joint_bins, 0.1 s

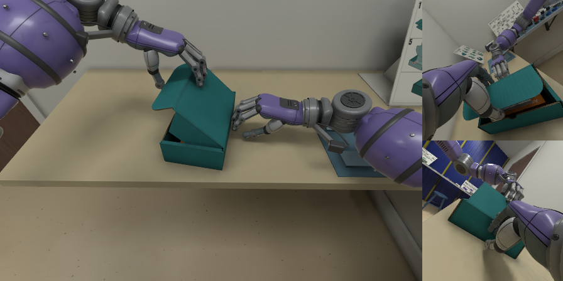R joints 84 47 -54 86 137 -49 -80, 567 -77 796, 14 64 -75, 16 74 66, 20, tips 15 29 124, 21 64 126, 4 65 126, -12 65 121. L joints 110 29 -53 67 110 -82 -58, 607 64 896, 0 -28 -96, 2 96 -28, 66, tips 15 -7 125, 21 -87 126, 4 -89 125, -13 -89 122. Torso joints 262. Base. Head 0 47. Camera 208 0 1144, 68 0 -73, 0 -100 0

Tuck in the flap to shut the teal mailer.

128 128 128 128 128 128 128 55 128 128 128 128 128 128 128 128 128 128 128 128 132 127 126 127 126 124 129 132 128 128 128 128 128 128 128 128 128 128 128 128 128 128 128 128 128 128
